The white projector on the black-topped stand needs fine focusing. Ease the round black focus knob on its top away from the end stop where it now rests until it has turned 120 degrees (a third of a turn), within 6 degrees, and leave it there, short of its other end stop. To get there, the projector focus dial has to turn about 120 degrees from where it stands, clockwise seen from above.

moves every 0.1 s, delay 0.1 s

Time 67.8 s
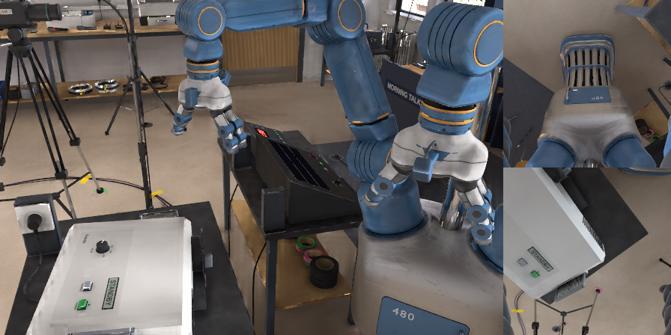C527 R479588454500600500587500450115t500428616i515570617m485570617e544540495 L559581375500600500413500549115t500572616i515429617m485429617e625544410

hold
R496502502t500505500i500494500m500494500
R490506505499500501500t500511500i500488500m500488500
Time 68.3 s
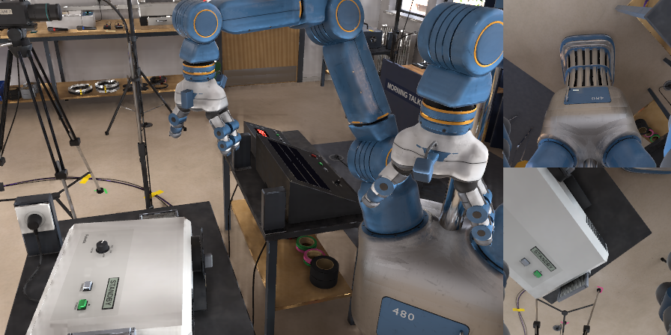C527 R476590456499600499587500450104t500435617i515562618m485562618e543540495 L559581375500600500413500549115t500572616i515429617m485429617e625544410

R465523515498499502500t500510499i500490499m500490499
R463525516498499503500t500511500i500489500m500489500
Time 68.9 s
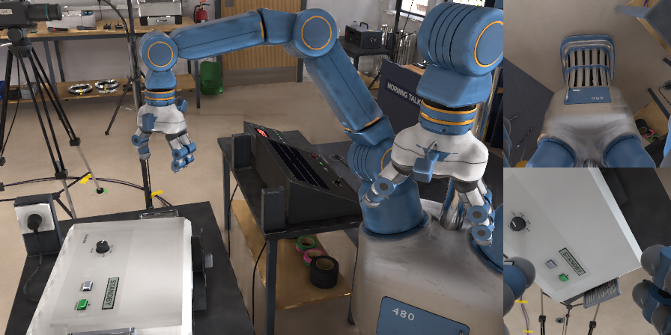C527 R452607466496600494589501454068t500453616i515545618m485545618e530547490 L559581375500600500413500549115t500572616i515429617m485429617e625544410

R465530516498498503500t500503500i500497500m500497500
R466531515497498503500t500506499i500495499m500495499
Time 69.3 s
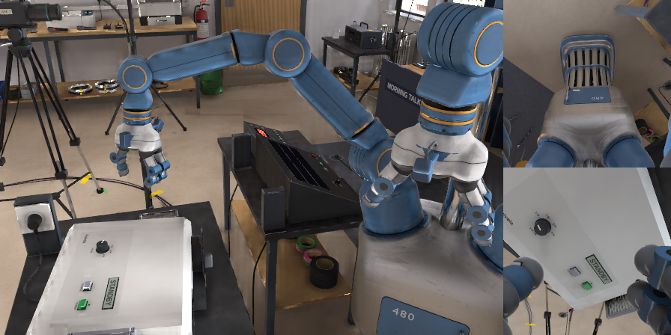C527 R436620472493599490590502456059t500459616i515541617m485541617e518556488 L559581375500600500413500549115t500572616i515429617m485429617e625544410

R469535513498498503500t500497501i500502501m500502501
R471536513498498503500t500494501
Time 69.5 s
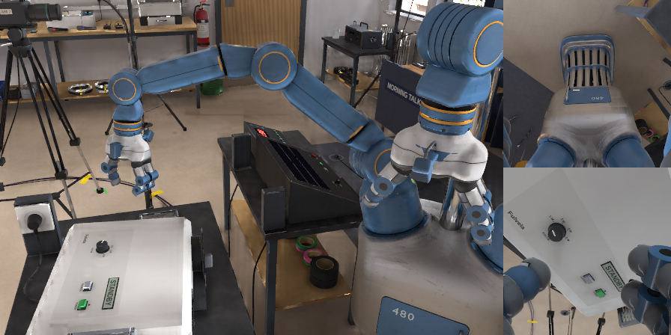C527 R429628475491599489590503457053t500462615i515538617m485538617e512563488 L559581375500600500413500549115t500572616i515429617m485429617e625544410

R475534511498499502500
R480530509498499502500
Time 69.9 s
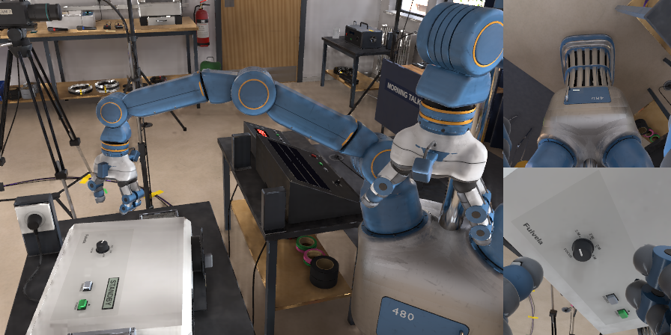C527 R419642480489598486591504459061t500457616i515541618m485541618e502577490 L559581375500600500413500549115t500572616i515429617m485429617e625544410

R496507502
hold
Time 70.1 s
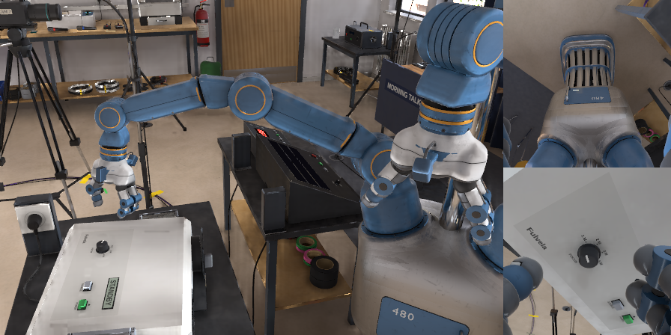C527 R417645480488598485591505459061t500457616i515541618m485541618e500580490 L559581375500600500413500549115t500572616i515429617m485429617e625544410

R500501500
hold
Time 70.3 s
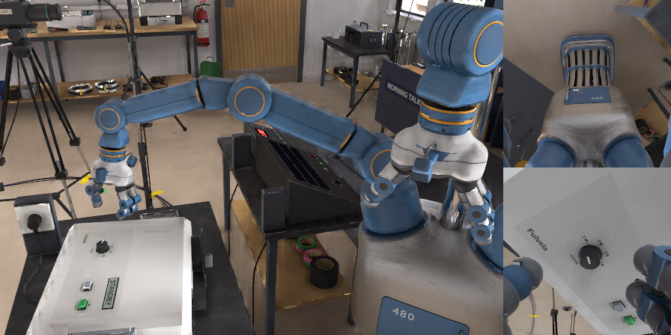C527 R417645480488598485591505459061t500457616i515541618m485541618e500581490 L559581375500600500413500549115t500572616i515429617m485429617e625544410

Rt500501500i500499500m500499500
R498502494t500505500i500494500m500494500
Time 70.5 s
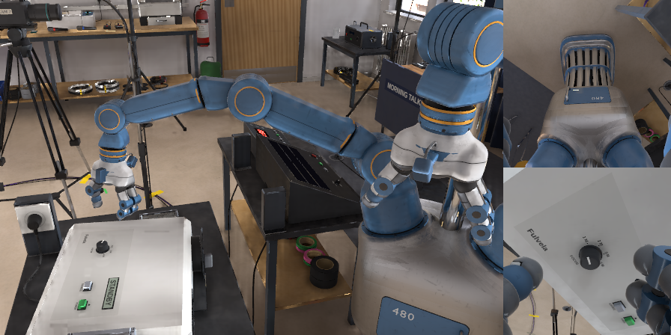C527 R417645480488598485591505459061t500457616i515541618m485541618e500581490 L559581375500600500413500549115t500572616i515429617m485429617e625544410

R494507485
R491515478501500499500t500505500i500494500m500494500
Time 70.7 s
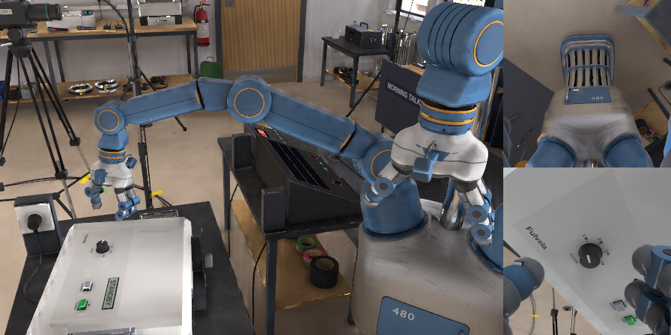C527 R416646479488598485591505459056t500459616i515539618m485539618e500582490 L559581375500600500413500549115t500572616i515429617m485429617e625544410

R490522476502500498500t500505500i500494500m500494500
R492523480t500505500
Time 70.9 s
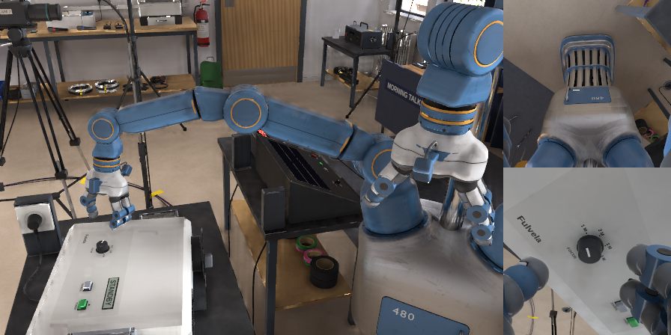C527 R414650473489598486591504459051t500462616i515535618m485535618e497586487 L559581375500600500413500549115t500572616i515429617m485429617e625544410

R495522488501500500500t500504499i500497499m500497499
R498517494501500500500t500508498i500493498m500493498
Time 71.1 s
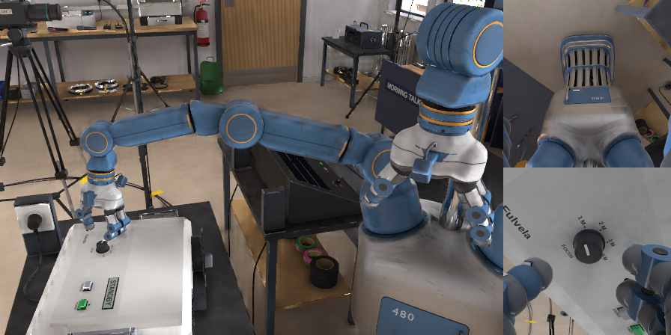C527 R412655469490599487591504459045t500465616i515533618m485533618e495594483 L558581375500600500413500549115t500572616i515429617m485429617e625544410

R499511497t500502500i500499500m500499500 L501499501
R500506499
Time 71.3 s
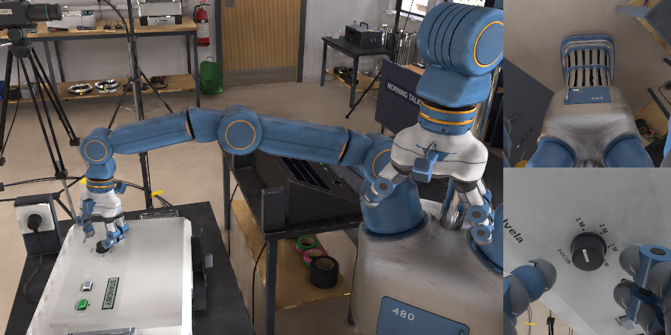C527 R412659468490599488591504459039t500468615i515530617m485530617e494597482 L559581375500600500413500549115t500572616i515429617m485429617e625544410

R500502500500500500500t500498501
hold
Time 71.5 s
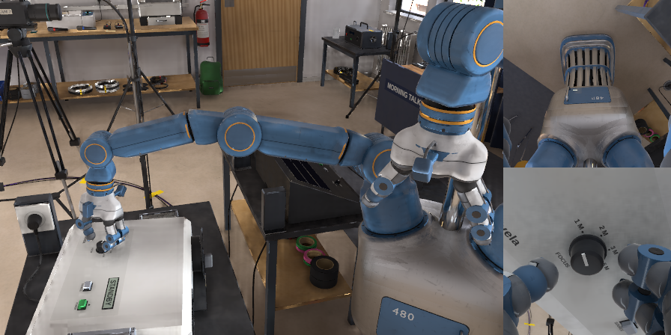C527 R412660468490599488591504459040t500468616i515530617m485530617e494598482 L559581375500600500413500549115t500572616i515429617m485429617e625544410

Ri500501500m500501500
Rt500501500i500499500m500499500
R500502501t500505500i500494500m500494500
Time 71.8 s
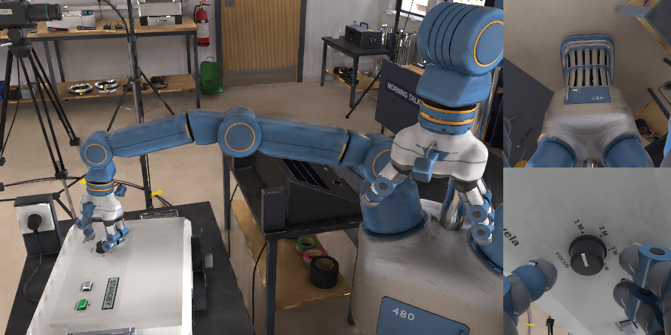C527 R412660468490599488591504459041t500467616i515531618m485531618e494598482 L559580375500600500413500549115t500572616i515429617m485429617e625544410

R500505501
R500507501t500505500i500494500m500494500
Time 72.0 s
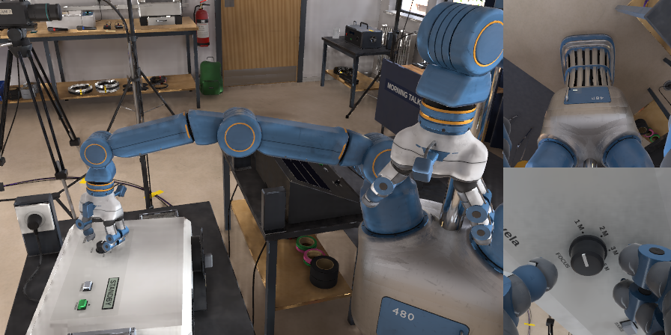C527 R412660468490599488591504459039t500468616i515530618m485530618e494598482 L559581375500600500413500549115t500572616i515429617m485429617e625544410

R500507500t500505500i500494500m500494500
R500505500t500505500i500494500m500494500
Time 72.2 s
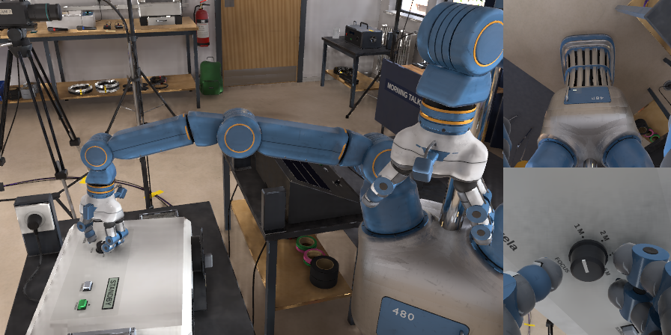C527 R412662468490599488591504459032t500472616i515526618m485526618e494599482 L559581375500600500413500549115t500572616i515429617m485429617e625544410

Rt500505500i500494500m500494500
Rt500505500i500494500m500494500
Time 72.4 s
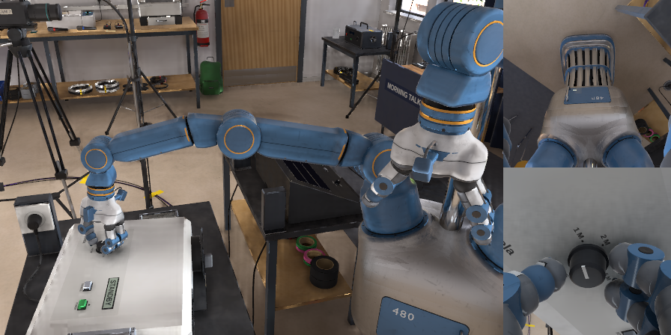C527 R412663468490599488591504459026t500474616i515523618m485523618e494600482 L559581375500600500413500549115t500572616i515429617m485429617e625544410

R501500500t500505500i500494500m500494500
Rt500500499i500494499m500494499
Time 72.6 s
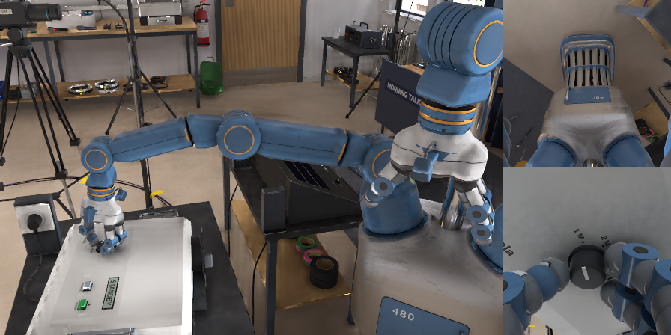C527 R412663468490599488591504459021t500477616i515520618m485520618e494600482 L559581375500600500413500549115t500572616i515429617m485429617e625544410

R501500500t500499499i500499499m500493500
Rm500492502
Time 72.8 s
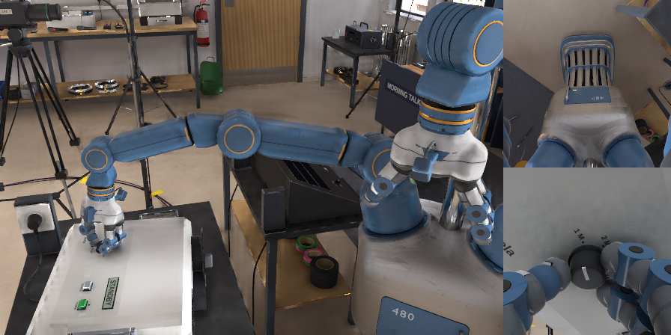C527 R412663468490599488591504459018t500477617i515518618m485517618e494599482 L559581375500600500413500549115t500572616i515429617m485429617e625544410

Rt500502499i500497499m500495502
Rt500506498i499495498m501498496
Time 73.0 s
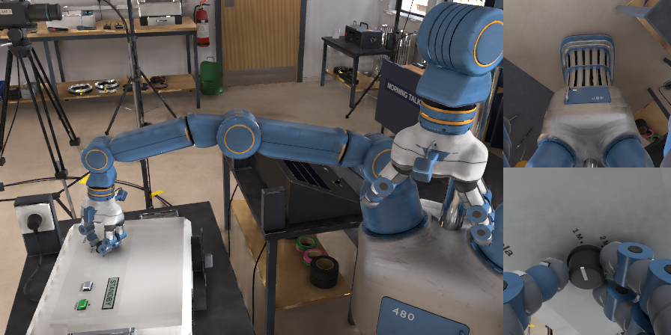C527 R412663468490599488591504459018t500476616i516518618m484515620e494599482 L559581375500600500413500549115t500572616i515429617m485429617e625544410

Rt500507498i499494498m501497494
hold
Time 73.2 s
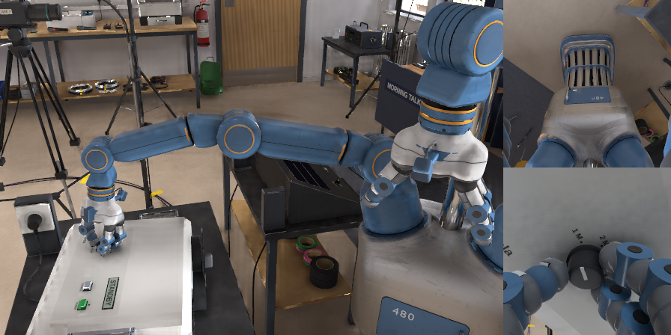C527 R412663468490599488591504459017t500476616i516517618m484514621e494599482 L559581375500600500413500549115t500572616i515429617m485429617e625544410

Rm502498497
hold
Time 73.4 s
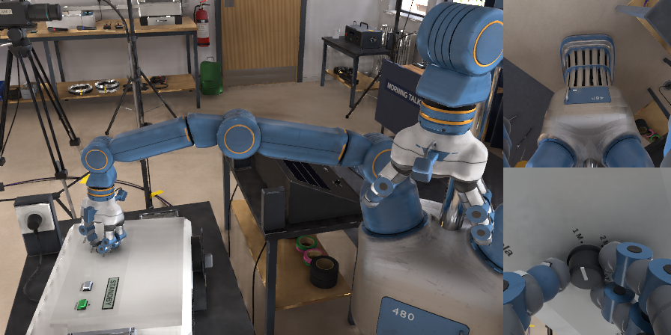C527 R412663468490599488591504459016t500477616i516517618m484514617e494599482 L559581375500600500413500549115t500572616i515429617m485429617e625544410

hold
R500500500500505499500
R500500500500512499500t500506497i499494497
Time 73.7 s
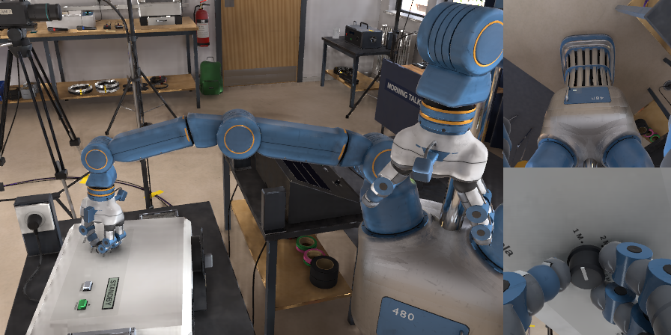C527 R412663468490599488591504459016t500477616i516517618m484514617e494599482 L559581375500600500413500549115t500572616i515429617m485429617e625544410

R500500500500520500500
R501500500500527500500t500507497i498493497m502497498
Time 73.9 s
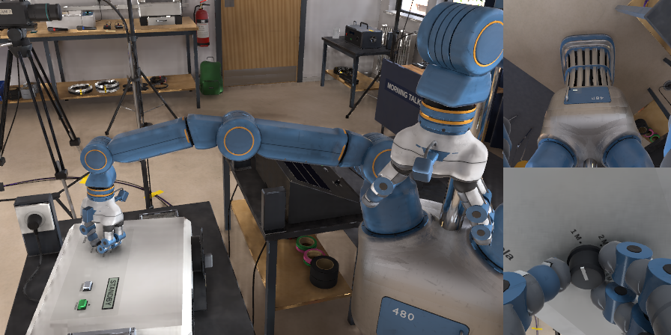C527 R412663468490599489587503451015t500477616i516517618m484514617e494600481 L559581375500600500413500549115t500572616i515429617m485429617e625544410

R501500501499534499500
R500500500499539499500
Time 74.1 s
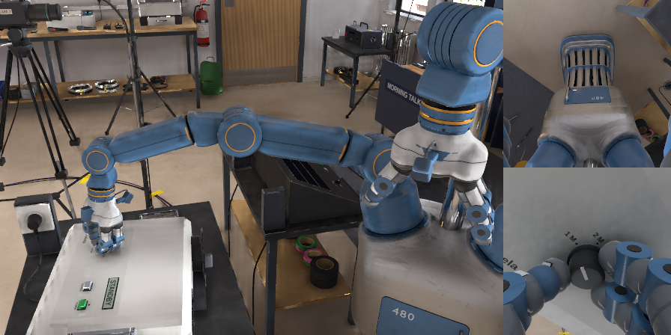C527 R412663468488599491576503435015t500477616i516517618m484514617e494597481 L559581375500600500413500549115t500572616i515429617m485429617e625544410

R500500500499541499500m503497498
R501500500499541500500i498493496
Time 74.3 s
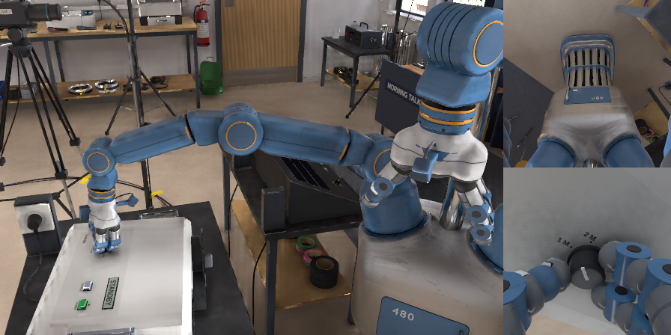C527 R412663468487599493554501416015t500478616i516517618m484514617e495595479 L559581375500600500413500549115t500572616i515429617m485429617e625544410

R501500500499541500500
R501500500499541500500
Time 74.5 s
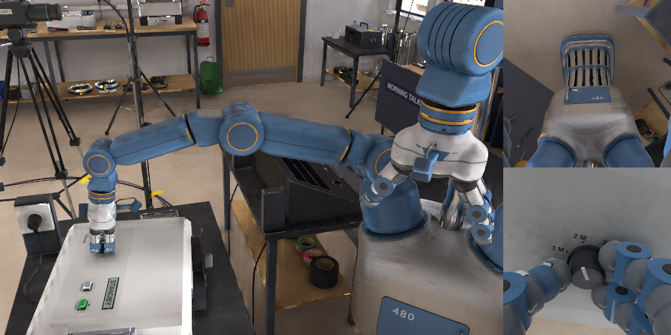C527 R412663468486599497525501403015t500478616i516517618m484514617e495594477 L559581375500600500413500549115t500572616i515429617m485429617e625544410

R501500500498541500500
R501500500498541500500
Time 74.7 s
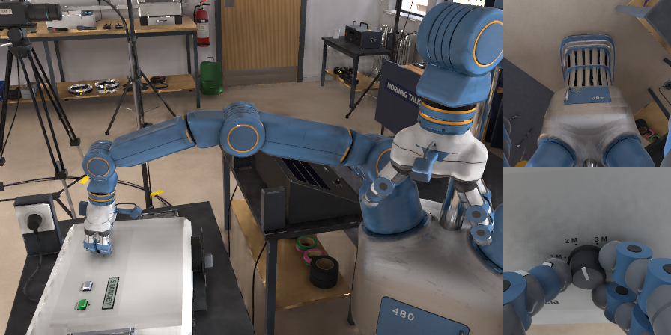C527 R412663468485599501494500400015t500478616i516517618m484514617e496594475 L559581375500600500413500549115t500572616i515429617m485429617e625544410

R500500499499541501500
R500500499499540501500
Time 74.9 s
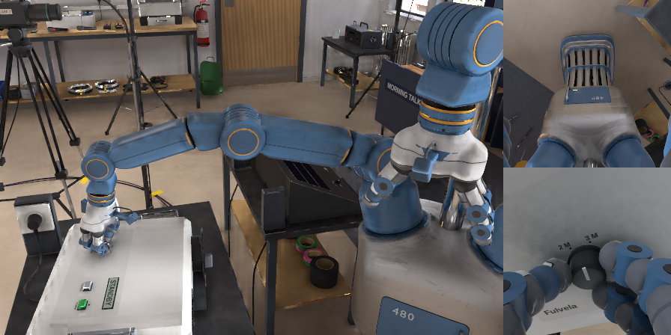C527 R412663468486599504464498407015t500478616i516517618m484515617e496595473 L559581375500600500413500549115t500572616i515429617m485429617e625544410

R500500499499534501500i497492496
R500500499499528501500
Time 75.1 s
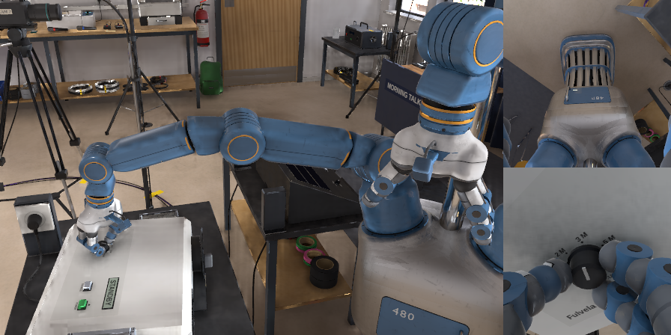C527 R412663468487599507437497422015t500478616i516517618m484515617e495597472 L559581375500600500413500549115t500572616i515429617m485429617e625544410

R500500499499520501500
R500500499500512500500
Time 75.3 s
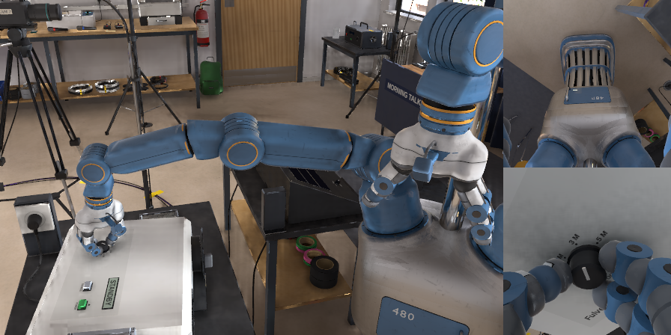C527 R412663468488599510422497438015t500478616i516517618m484515617e495600471 L559581375500600500413500549115t500572616i515429617m485429617e625544410

R500500500500506500500
hold
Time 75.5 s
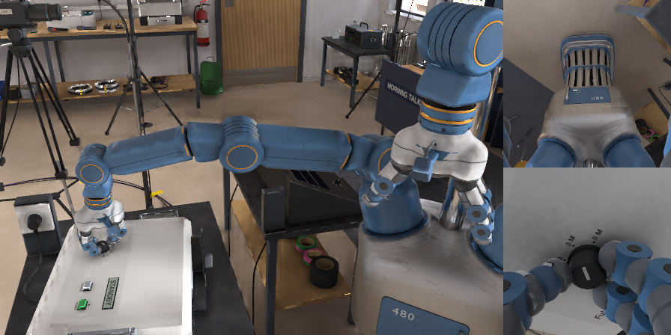C527 R412663468489599511416497446015t500478616i516517618m484515617e495602471 L559580375500600500413500549115t500572616i515429617m485429617e625544410

hold
Rt500505498i498494497m502497499
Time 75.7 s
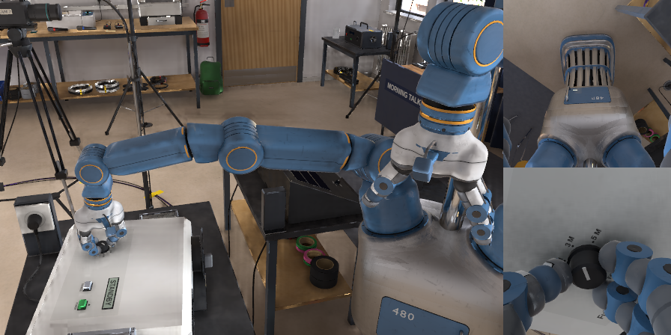C527 R412663468489599511415496448015t500478616i516517618m484515617e495601471 L559581375500600500413500549115t500572616i515429617m485429617e625544410

Rt500502499i499498499m501499499
Rt500499500i500501500m500501500
Rt500498500m500501500
Rt500498500i500502500m500502500
Rt500497500i500503500m501503500
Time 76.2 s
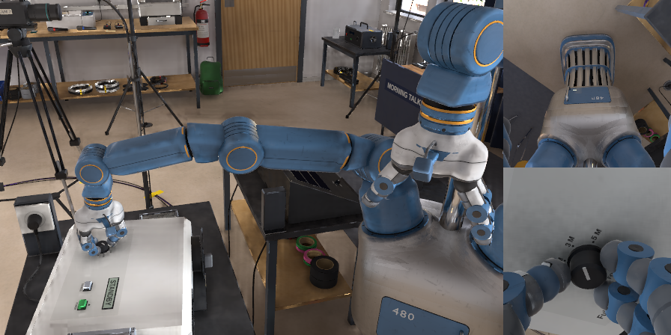C527 R412663468489599511415496447018t500477616i517518618m484516617e495601471 L559581375500600500413500549115t500572616i515429617m485429617e625544410

R500500500t500495500i499507500m501508500
Rt500494500
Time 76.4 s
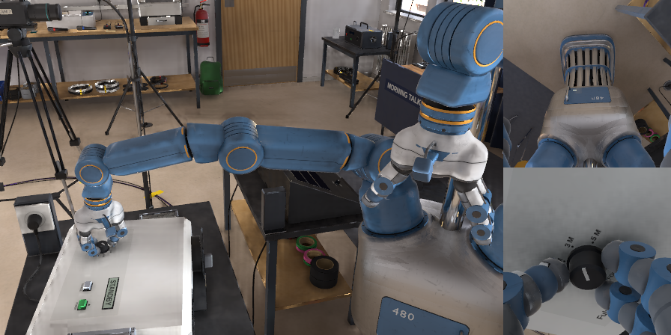C527 R412663468489599511415496447020t500475616i517520618m484517617e495601471 L559581375500600500413500549115t500572616i515429617m485429617e625544410

Rt500497500
Rt500501500
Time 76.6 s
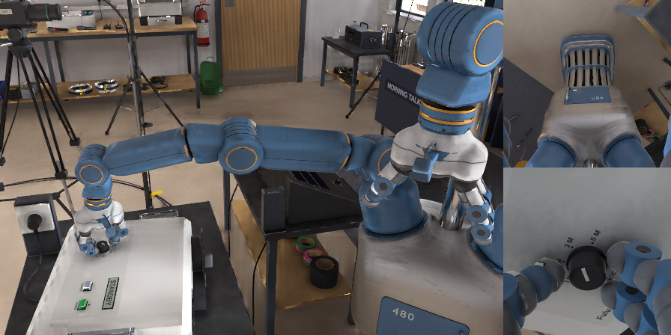C527 R412663468489599511415496447028t500472616i516523618m485522617e495602471 L559581375500600500413500549115t500572616i515429617m485429617e625544410

Rt500499500i499504499m500505500
R500498500t500493500i499509499m500510500
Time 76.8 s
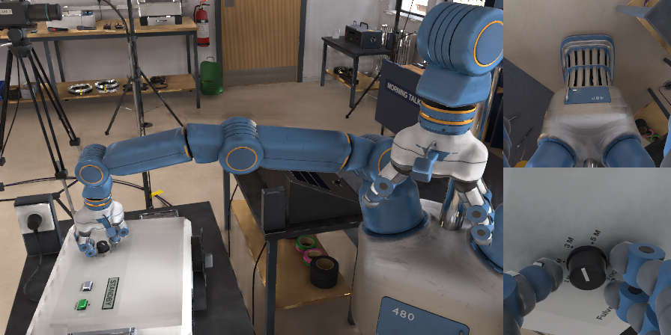C527 R412663468489599511415496447029t500472616i516525618m485524617e495602471 L559581375500600500413500549115t500572616i515429617m485429617e625544410

R500496500t500487500i500514499m500515500
R501492500t500487500i500514500m500514500
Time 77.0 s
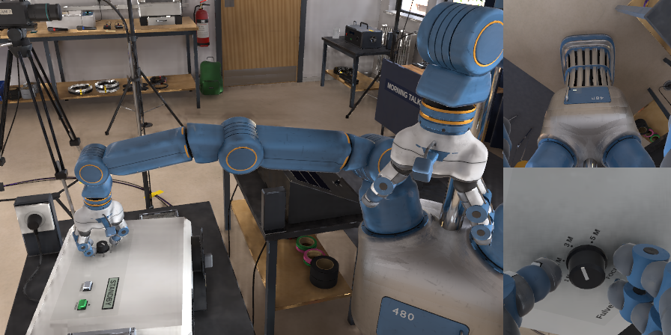C527 R412663468489599511415496447037t500469616i515529617m485528617e495602471 L559581375500600500413500549115t500572616i515429617m485429617e625544410

R503487500
R504479499
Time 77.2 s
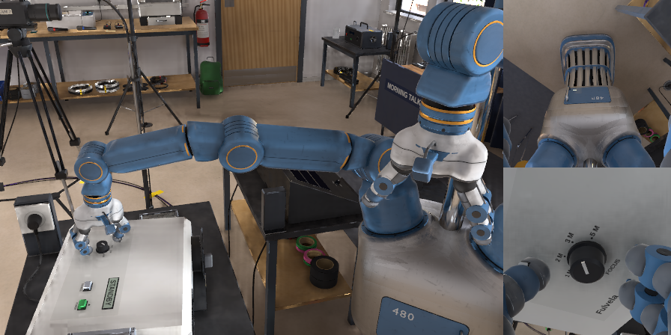C527 R412661468489599511415496447053t500461616i515537617m485537617e495601471 L559581375500600500413500549115t500572616i515429617m485429617e625544410

R505472498t500498500m500503500
R506467497i500501500
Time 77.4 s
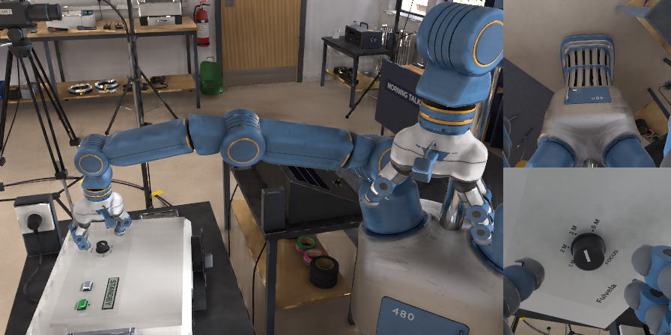C527 R413656467489599511415496447059t500458616i515540617m485540617e496597470 L559581375500600500413500549115t500572616i515429617m485429617e625544410

R508465497
R507469497
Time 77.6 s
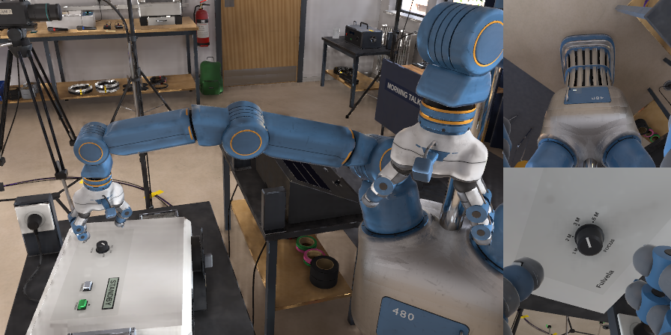C527 R415648467489599511415496447060t500458616i515540617m485540617e497592470 L559581375500600500413500549115t500572616i515429617m485429617e625544410

R506476497
R503485499
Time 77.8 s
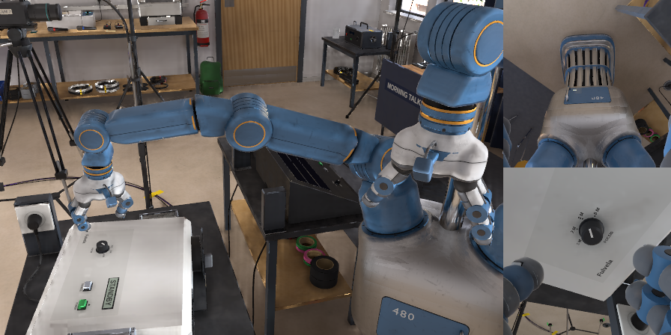C527 R416642466489599511415496447060t500458616i515540617m485540617e499588470 L559581375500600500413500549115t500572616i515429617m485429617e625544410

R502492500
R501496500
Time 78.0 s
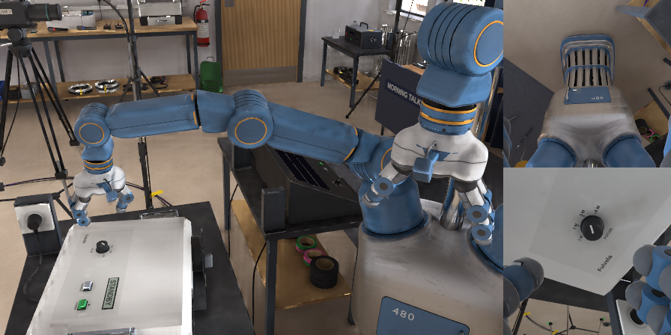C527 R417639466489599511415496447060t500458616i515540617m485540617e499586470 L559581375500600500413500549115t500572616i515429617m485429617e625544410

hold
hold
